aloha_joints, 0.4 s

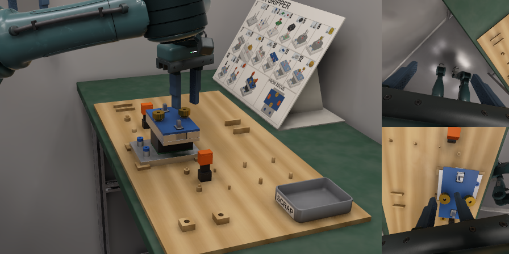R joints 115 58 -117 97 -78 83 141, 472 -326 129, 0 0 -100, -96 27 0, 36. L joints 116 35 -98 87 -69 98 -128, 489 169 255, 0 0 -100, 0 -100 0, 110. Torso joints 328. Base. Camera -305 -877 484, 75 52 -40, 57 -82 1
[2.018, 0.608, -1.714, 1.511, -1.213, 1.708, -2.239, 1.00, 2.000, 1.008, -2.041, 1.691, -1.360, 1.451, 2.461, 0.33, 0.328, 0.000, 0.000, 0.000]

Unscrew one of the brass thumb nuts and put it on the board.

[2.018, 0.608, -1.714, 1.511, -1.213, 1.707, -2.238, 1.00, 2.028, 0.978, -2.081, 1.679, -1.336, 1.426, 2.738, 0.33, 0.328, 0.000, 0.000, 0.000]
